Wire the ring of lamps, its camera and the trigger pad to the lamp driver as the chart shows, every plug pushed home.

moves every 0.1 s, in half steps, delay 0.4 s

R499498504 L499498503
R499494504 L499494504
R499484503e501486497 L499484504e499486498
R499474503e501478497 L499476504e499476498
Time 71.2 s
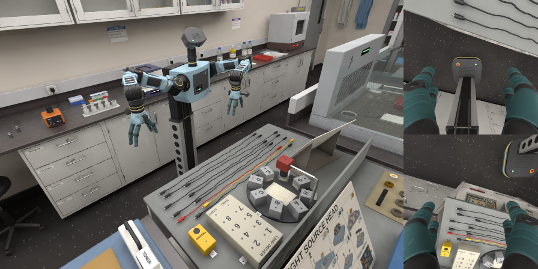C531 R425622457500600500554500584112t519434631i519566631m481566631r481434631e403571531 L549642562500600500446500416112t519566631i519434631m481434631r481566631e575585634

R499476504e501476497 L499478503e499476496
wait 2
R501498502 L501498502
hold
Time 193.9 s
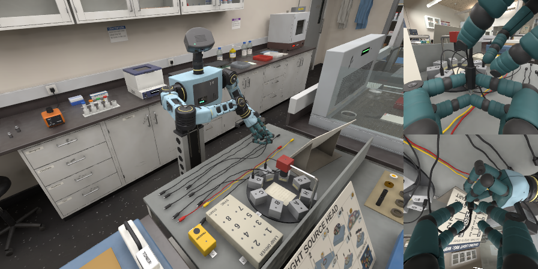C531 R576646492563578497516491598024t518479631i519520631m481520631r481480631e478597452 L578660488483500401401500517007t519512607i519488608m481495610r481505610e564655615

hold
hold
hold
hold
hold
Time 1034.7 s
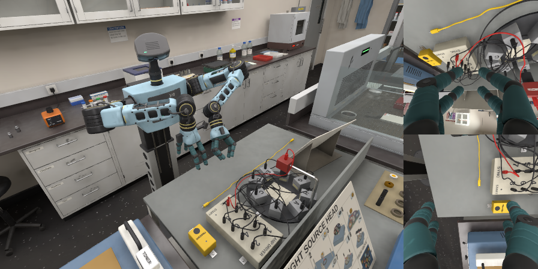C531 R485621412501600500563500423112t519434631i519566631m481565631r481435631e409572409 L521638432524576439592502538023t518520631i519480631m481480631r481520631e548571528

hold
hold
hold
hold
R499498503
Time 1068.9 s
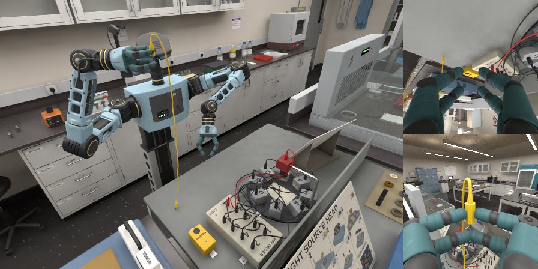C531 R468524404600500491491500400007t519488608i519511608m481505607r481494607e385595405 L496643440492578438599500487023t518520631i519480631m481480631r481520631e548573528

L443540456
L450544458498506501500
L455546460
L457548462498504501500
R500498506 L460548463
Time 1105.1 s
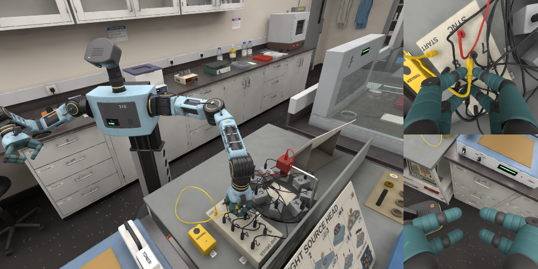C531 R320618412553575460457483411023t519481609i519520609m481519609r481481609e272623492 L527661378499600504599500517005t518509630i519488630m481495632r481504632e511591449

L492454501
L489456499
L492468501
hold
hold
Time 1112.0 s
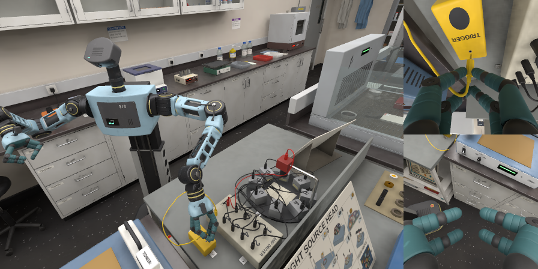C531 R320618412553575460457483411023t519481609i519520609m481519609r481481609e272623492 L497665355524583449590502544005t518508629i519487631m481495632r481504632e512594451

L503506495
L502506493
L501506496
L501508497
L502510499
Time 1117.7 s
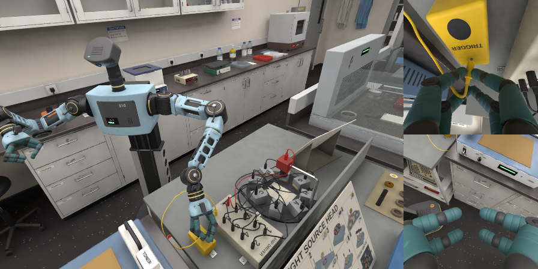C531 R319618413553575460457483411023t519481609i519520609m481519609r481481609e272623492 L497670357523575438590508543004t517507628i519487631m481495632r481504632e513596453

L508500491t500492497i500517492m500522487r500478486
L508498491t500496499i500511495m500516491r500483491
Lt500500501i500505498m500510495r500490495
hold
Li500506498
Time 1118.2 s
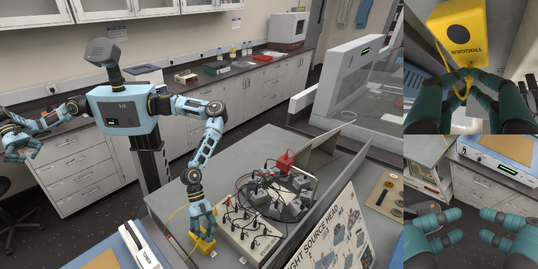C531 R320618413553575460457483411023t519481609i519520609m481519609r481481609e272623492 L497670357523575438590508543000t519506628i519489629m481495632r481505632e513596453

Lt500498500r500489495
hold
hold
L503500497
L501500497
L501502497
L500502500
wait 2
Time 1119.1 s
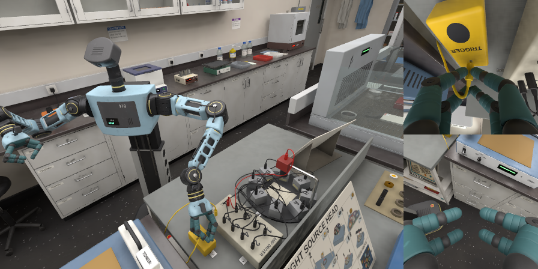C531 R320618413553575460457483411023t519481609i519520609m481519609r481481609e272623492 L497670357523575439590507543003t519507629i519488630m481494632r481505632e513596454

hold
Lt500499500i500505498m500509495r500491495
Lt500502501i500502499m500502497r500498497
Lt500506502i500498501m500494499r500506499
Lt500507502i500497501m500492500r500509500
Lt500506501m500491500
Lt500504501i500498501r500505500
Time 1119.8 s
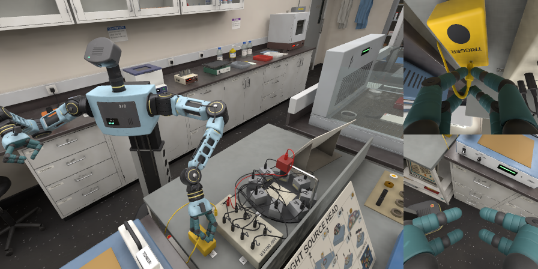C531 R320618412553575460457483411023t519481609i519520609m481519609r481481609e272623492 L496670357524575438590507543003t519508629i519488630m481494631r481506632e513596454

Lt500501500m500498500
hold
L501498502t500499500i500501500
L501498497
L503498495
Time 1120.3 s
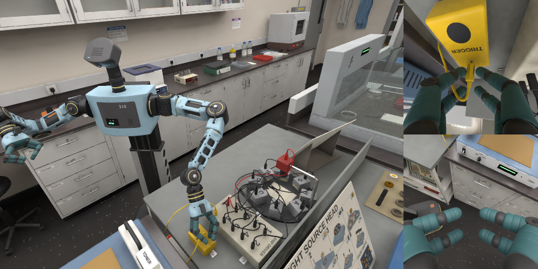C531 R320618412553575460457483411023t519481609i519520609m481519609r481481609e272623492 L497670357524575438590508543014t519516631i519485631m481485631r481514631e513596454

L504498494
hold
hold
hold
L499496503503500495500
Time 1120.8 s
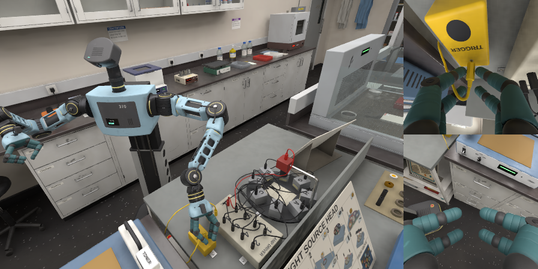C531 R320618412553575460457483411023t519481609i519520609m481519609r481481609e272623492 L497670356523575438590508543013t519515631i519485631m481485631r481515631e513596454

L499494503508500491500
L497494503
hold
L499496503
hold
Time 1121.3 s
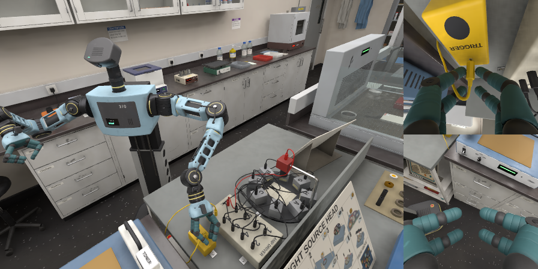C531 R320618412553575460457483411023t519481609i519520609m481519609r481481609e272623492 L497670356525575439590506543013t519515631i519485631m481485631r481515631e513596453

hold
Lt500494500i500506500m500505500r500495500
hold
Lt500499500i500501500m500505500r500495500
Lm500505500r500495500
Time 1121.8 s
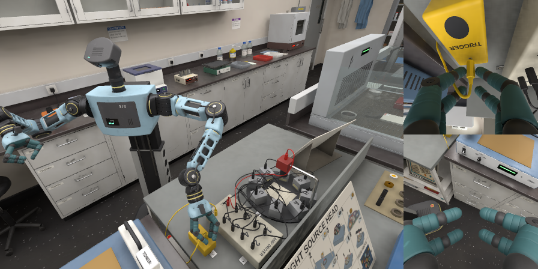C531 R320618412553575460457483411023t519481609i519520609m481519609r481481609e272623492 L497669356526576441590503543013t519515631i519485631m481485631r481515631e512596452

Lm500505500r500495500
Lm500505500r500495500
Lt500488495i500518492m500513493r500487493
Lt500478489i500532482m500527482r500473482
Lt500472483i500541471m500535471r500465471
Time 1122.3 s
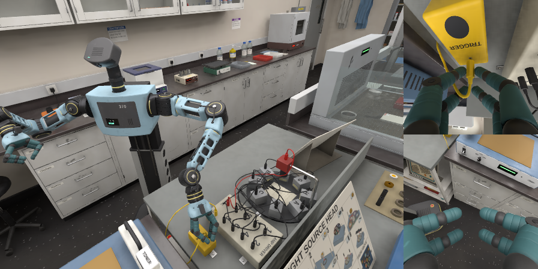C531 R320618412553575460457483411023t519481609i519520609m481519609r481481609e272623492 L497669356526576441590503543011t519513632i519485632m481491631r481509631e512596452

hold
hold
Lt499475485
L499500503i500541471
L501502502
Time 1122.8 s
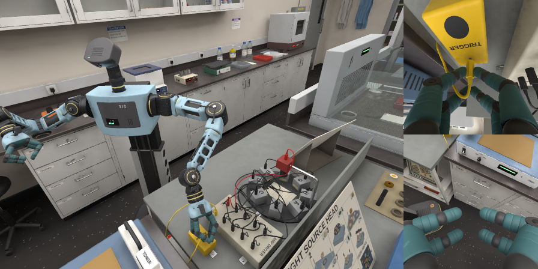C531 R320618412553575460457483411023t519481609i519520609m481519609r481481609e272623492 L497669356526576441590503543006t519510630i519487631m481495630r481505630e512596452

L501504502
L501508502
L501512502
L501514502
L503516501
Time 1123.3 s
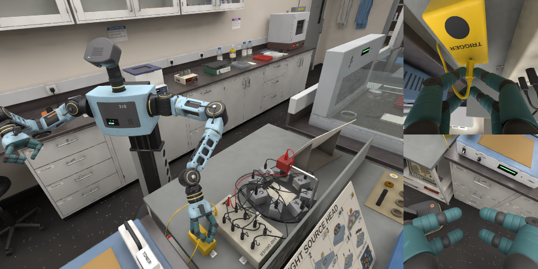C531 R320618412553575460457483411023t519481609i519520609m481519609r481481609e272623492 L497669356526576441590503543006t518510630i519487631m481495630r481505630e512596452

L504518501
L504522501502500499500
L504524499
L504526499
hold
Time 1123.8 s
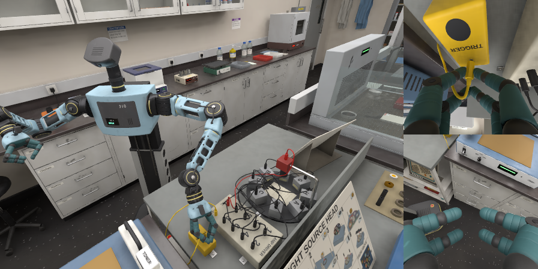C531 R320618413553575460457483411023t519481609i519520609m481519609r481481609e272623492 L497670356526576440590503543006t517510630i519487631m481495630r481505630e512596451

L506524500
L506520500
L504514501
L504510501
L504506501
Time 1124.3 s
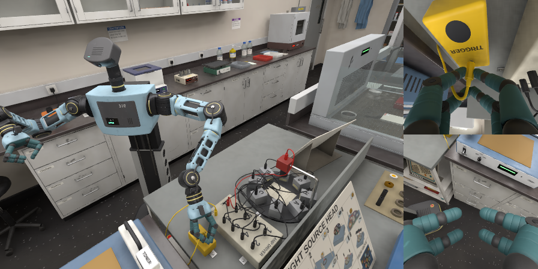C531 R319618413553575460457483411023t519481609i519520609m481519609r481481609e272623492 L497671356526576440590503543006t517509629i519487631m481495630r481505630e511596450

L503504501
L503504501
hold
L503504503
hold
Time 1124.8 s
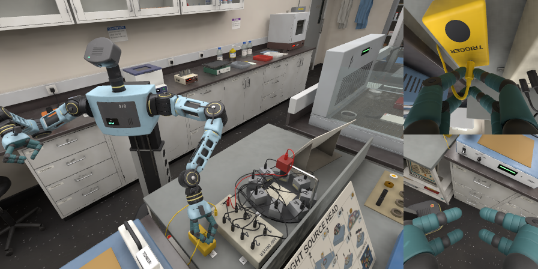C531 R320618412553575460457483411023t519481609i519520609m481519609r481481609e272623492 L497671356526576441590502543006t517509629i519487631m481495630r481505630e512596451

hold
L503502501
L503498503
L505496503
hold
hold
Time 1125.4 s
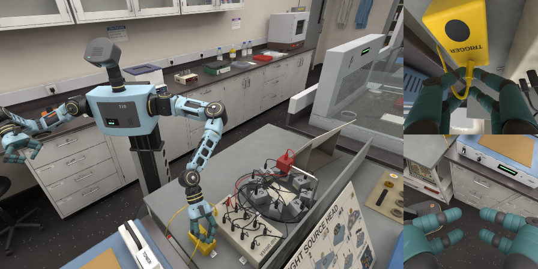C531 R320618412553575460457483411023t519481609i519520609m481519609r481481609e272623492 L497670356526576441590502543006t518509629i519487631m481495630r481505630e512596451

L501496504
hold
hold
hold
L501502504
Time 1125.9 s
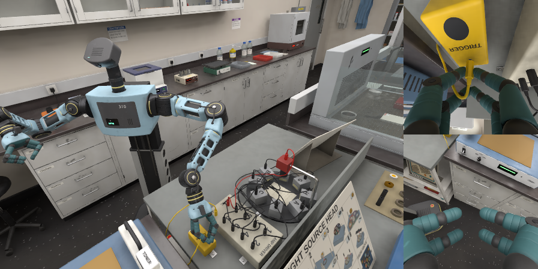C531 R320618412553575460457483411023t519481609i519520609m481519609r481481609e272623492 L497670356526576441590503543006t518509629i519487632m481495630r481505630e512596452

L501506504
L501508504
L503510503
L503512501i501541471
L504516501i501541470
L504516501
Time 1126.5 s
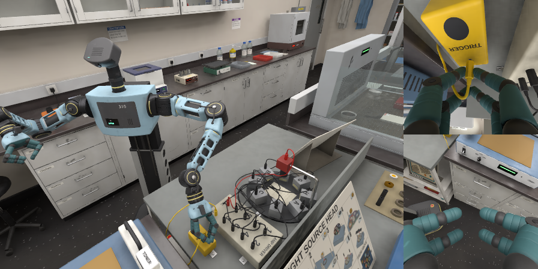C531 R320618412553575460457483411023t519481609i519520609m481519609r481481609e272623492 L497670356526576441590503543006t518509629i519487632m481495630r481505630e512596452

L507518502i501541470
L507520502i501541470
L506520500i501541470
L506516500i501541470
L506518500i501541471
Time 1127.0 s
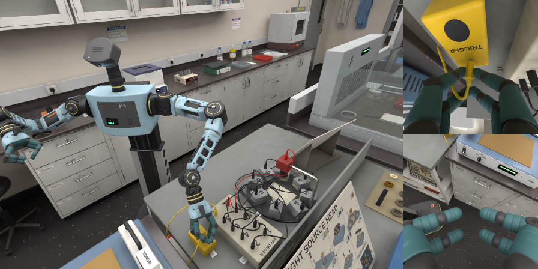C531 R320618413553575460457483411023t519481609i519520609m481519609r481481609e272623492 L497671356526576441590503543006t518509629i519487632m481495630r481505630e512596451

Li502541471
Li502541471
L505514503
L505508503
L503502503
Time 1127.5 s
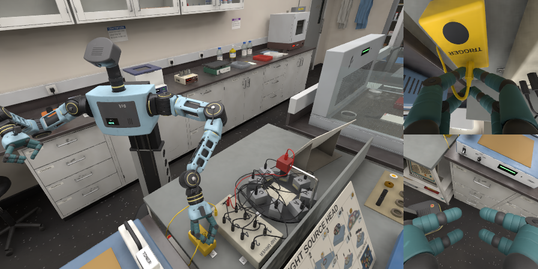C531 R320618413553575460457483411023t519481609i519520609m481519609r481481609e272623492 L497672356526576441590503543006t518509629i519487632m481495630r481505630e512597451

L503498503
L503498503
L503496503
hold
hold
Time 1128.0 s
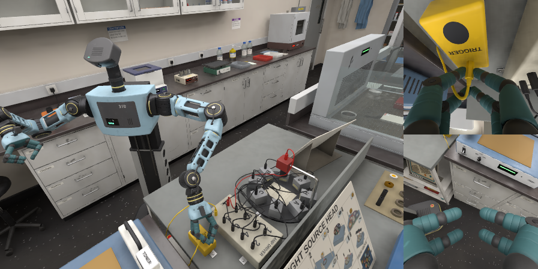C531 R320618412553575460457483411023t519481609i519520609m481519609r481481609e272623492 L497671356526576441590503543006t518509629i519487632m481495630r481505630e512597451

L501500504t500481490i500533480m500527481r500473481
Lt500493497i500512495m500510495r500490495
Lt500501500i500499500m500499500r500501500
Lt500503500i500497500m500497500r500503500
Lt500505500i500496500m500495500r500505500
Lt500514501i500490499m500486500r500514500
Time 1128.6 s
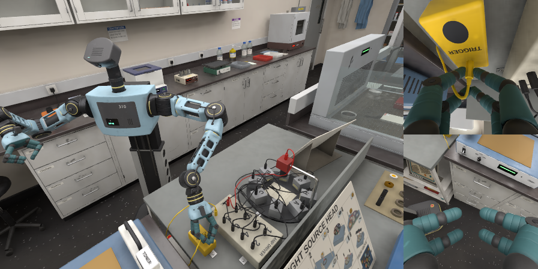C531 R320618412553575460457483411023t519481609i519520609m481519609r481481609e272623492 L497671356526576441590503543006t518509629i519487632m481495630r481505630e512597452

L497500505t500511501m500486500r500514500
L495498510t500506501i500496499m500489501r500511501
L493492517
L490486520
L487474523i500501500m500498500
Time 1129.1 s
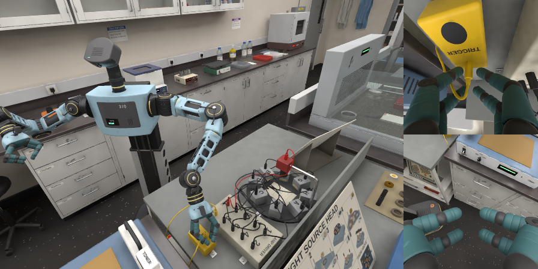C531 R320618412553575460457483411023t519481609i519520609m481519609r481481609e272623492 L497671356527576441590502543025t518520630i519478632m481486630r481515631e512597452

L481462525t500501500r500501500
L477448527
L477436527
L479424526
L484424527
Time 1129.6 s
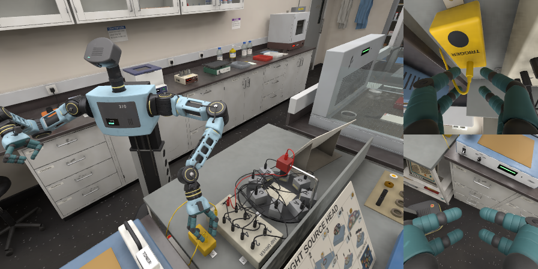C531 R320618412553575460457483411023t519481609i519520609m481519609r481481609e272623492 L495668360527576441590502543030t518522631i519476631m481477631r481522631e514596454

L489444518
hold
hold
L501498502
hold
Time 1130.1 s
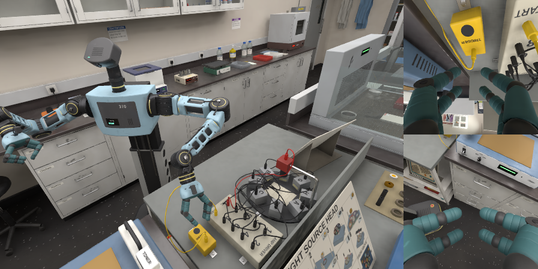C531 R320618412553575460457483411023t519481609i519520609m481519609r481481609e272623492 L490652366526576441590502543030t518523631i519477631m481477631r481523631e517595461

L501500504497500499500
L497504505489494493500
L494508506481486487500e490498482
L489508506477480487500e487498473
L489506506477476489500e482496466
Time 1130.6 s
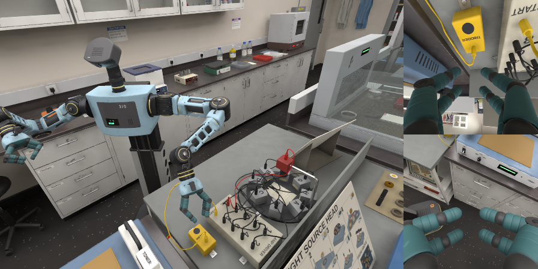C531 R320618412553575460457483411023t519481609i519520609m481519609r481481609e272623492 L490652366527576441590502543030t518523631i519477631m481477631r481523631e517594462

L491504505479472494500
L494502506481468500500
L494502506484466503500
L494502506485464507500
L491500505486464509500
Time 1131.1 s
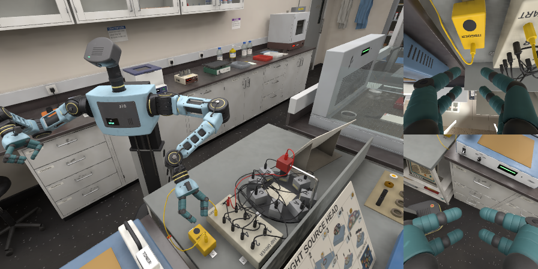C531 R320618412553575460457483411023t519481609i519520609m481519609r481481609e272623492 L489653367541565435584502554030t518523631i519477631m481477631r481523631e515594458

L491500505486464509500
L491500505486464509500
L494502506487466506500
L495500504491476505500
hold
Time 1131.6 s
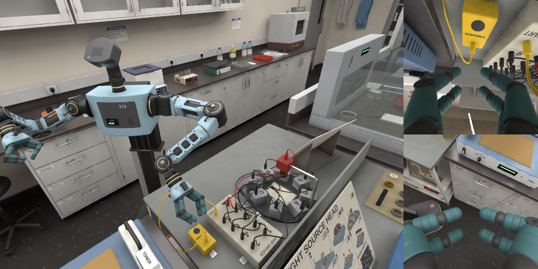C531 R320618412553575460457483411023t519481609i519520609m481519609r481481609e272623492 L488653368555559441566513574030t518523631i519477631m481477631r481523631e511594449

hold
hold
hold
hold
hold
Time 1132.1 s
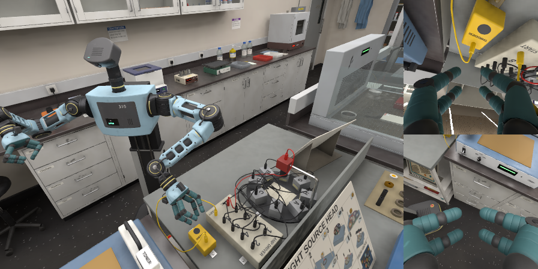C531 R320618412553575460457483411023t519481609i519520609m481519609r481481609e272623492 L487654368564557448550521584030t518523631i519477631m481477631r481523631e507595443

hold
hold
hold
hold
hold
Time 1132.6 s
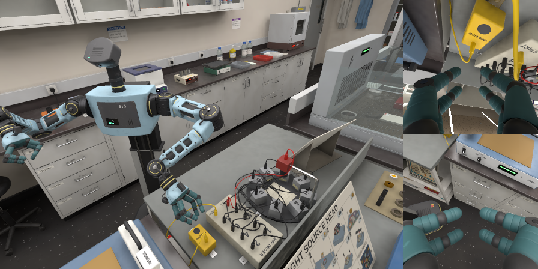C531 R320618412553575460457483411023t519481609i519520609m481519609r481481609e272623492 L487654368564557448550521584030t518523631i519477631m481477631r481523631e506595443

L501482504503502501500t500511500i500489500m500489500r500511500
L499466504506504504500t500523500i500477500m500477500r500523500
L499454504508504506500t500532500i500467500m500467500r500533500
L499452504508504506500t500530500i500469500m500469500r500532500
L503452508508504506500i500476499m500476499r500524499e510478516
L504450511511506507500t500511499i500487499m500487499
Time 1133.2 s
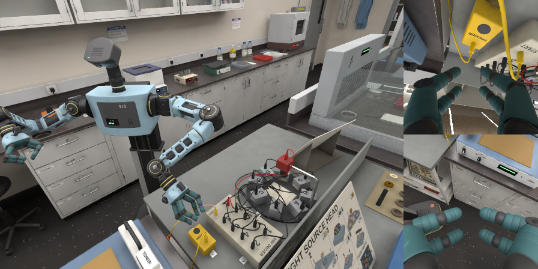C531 R320618412553575460457483411023t519481609i519520609m481519609r481481609e272623492 L487653368563557448550521584034t518526631i519475631m481475631r481525631e507595443

L508448518513506508500
L514448523514508510500
L518448528514508510500
L522448533516508511500
L525448536518508511500
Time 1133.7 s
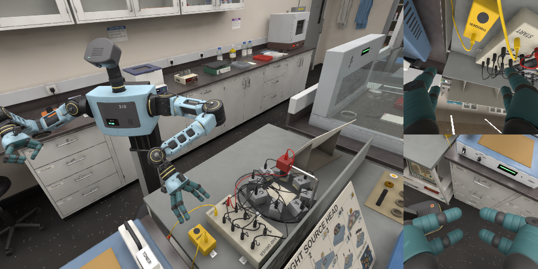C531 R320618412553575460457483411023t519481609i519520609m481519609r481481609e272623492 L486642369558564450552518583112t518564631i519436631m481436631r481564632e510591448

L528452539518508511500
L532458544518508511500
L535464547516508511500
L536470551516508511500
L539476552516508509500
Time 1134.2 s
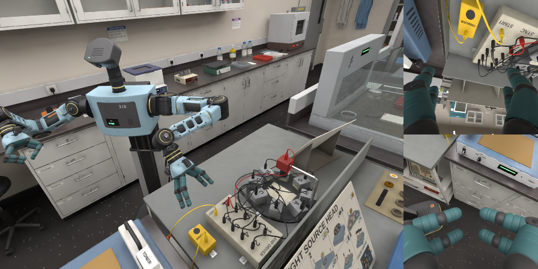C531 R320618412553575460457483411023t519481609i519520609m481519609r481481609e272623492 L490631376549574455557512581112t518567631i519434631m481434631r481566631e515590457

L540482556516506509500
L541486558514506510500
L541488558513506508500
L543488557513506508500
L543490559515506508500
